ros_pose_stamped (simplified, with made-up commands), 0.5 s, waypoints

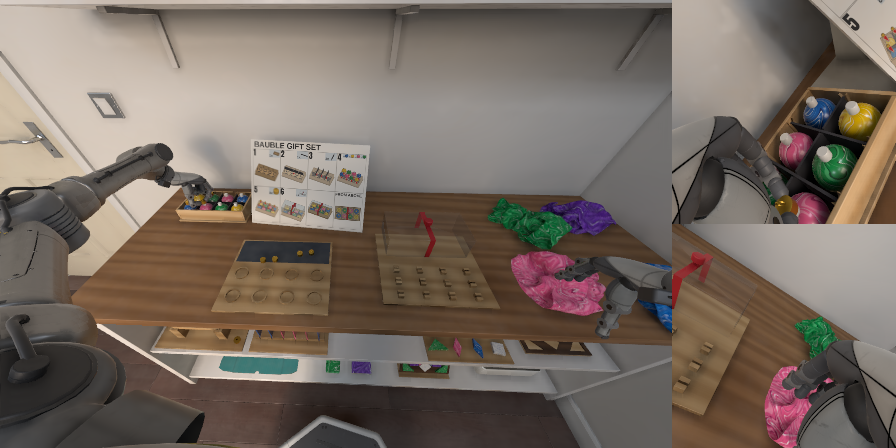R 478 -400 959, 0 0 -100, 100 0 0, 104, tips 9 -10 133, 25 112 135, 6 113 135, -11 113 131. L 680 677 864, 1 0 -100, -96 29 -1, 4, tips 17 -36 122, 19 -65 123, 7 -48 68, -11 -47 60. Base. Head 14 42. Camera 136 21 1374, 72 18 -67, 24 -97 0
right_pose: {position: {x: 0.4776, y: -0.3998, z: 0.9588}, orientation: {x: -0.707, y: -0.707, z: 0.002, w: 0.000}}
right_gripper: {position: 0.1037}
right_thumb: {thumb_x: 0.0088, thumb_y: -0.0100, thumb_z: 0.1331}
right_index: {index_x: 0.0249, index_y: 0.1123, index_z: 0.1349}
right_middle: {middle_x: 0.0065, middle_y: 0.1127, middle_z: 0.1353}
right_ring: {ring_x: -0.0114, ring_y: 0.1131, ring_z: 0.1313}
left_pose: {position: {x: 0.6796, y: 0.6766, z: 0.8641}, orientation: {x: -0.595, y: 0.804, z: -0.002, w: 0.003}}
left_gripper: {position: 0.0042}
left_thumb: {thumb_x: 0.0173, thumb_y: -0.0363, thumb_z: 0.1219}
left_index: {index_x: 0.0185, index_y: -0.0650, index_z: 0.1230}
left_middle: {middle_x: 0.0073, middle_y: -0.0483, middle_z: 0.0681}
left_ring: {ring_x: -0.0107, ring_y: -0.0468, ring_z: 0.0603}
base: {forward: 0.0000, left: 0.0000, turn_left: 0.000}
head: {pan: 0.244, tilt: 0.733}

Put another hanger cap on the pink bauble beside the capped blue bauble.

right_pose: {position: {x: 0.4775, y: -0.3998, z: 0.9588}, orientation: {x: -0.707, y: -0.707, z: 0.001, w: 0.000}}
right_thumb: {thumb_x: 0.0088, thumb_y: -0.0099, thumb_z: 0.1331}
right_index: {index_x: 0.0249, index_y: 0.1122, index_z: 0.1349}
right_ring: {ring_x: -0.0114, ring_y: 0.1130, ring_z: 0.1314}
left_pose: {position: {x: 0.6801, y: 0.6765, z: 0.8601}, orientation: {x: -0.593, y: 0.806, z: 0.000, w: -0.002}}
left_gripper: {position: 0.0070}
left_thumb: {thumb_x: 0.0171, thumb_y: -0.0339, thumb_z: 0.1218}
left_index: {index_x: 0.0185, index_y: -0.0662, index_z: 0.1232}
left_middle: {middle_x: 0.0073, middle_y: -0.0484, middle_z: 0.0680}
left_ring: {ring_x: -0.0107, ring_y: -0.0469, ring_z: 0.0604}
base: {forward: 0.0000, left: -0.0001, turn_left: 0.000}
